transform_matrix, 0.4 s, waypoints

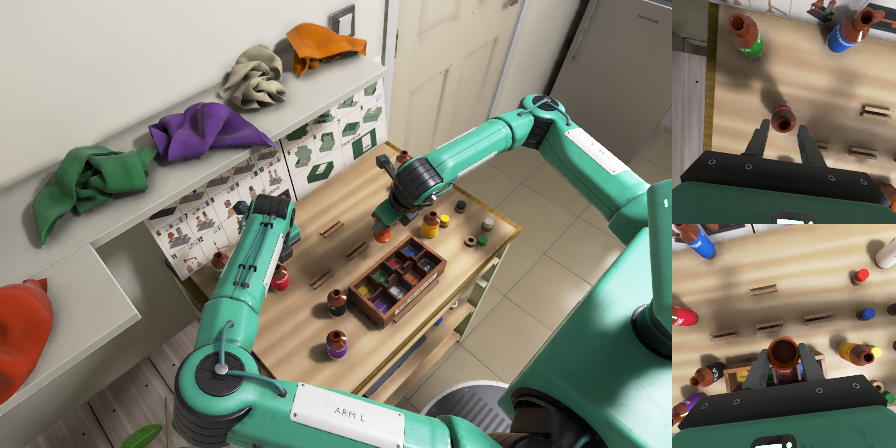R 565 -29 155, 35 0 -94, 1 -100 0, 42. L 677 218 118, 17 0 -99, 1 -100 0, 41. Base. Camera 163 466 953, 47 -40 -79, -68 -74 -3
right matrix: 0.938 0.007 0.347 0.565 0.008 -1.000 -0.002 -0.029 0.347 0.005 -0.938 0.155; gripper: 0.042
left matrix: 0.986 0.007 0.166 0.677 0.007 -1.000 0.004 0.218 0.166 -0.002 -0.986 0.118; gripper: 0.041
base: 0.000 0.000 0.000

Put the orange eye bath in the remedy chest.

right matrix: 0.940 0.006 0.342 0.458 0.007 -1.000 -0.003 -0.022 0.342 0.005 -0.940 0.162; gripper: 0.034
base: 0.000 0.000 0.001
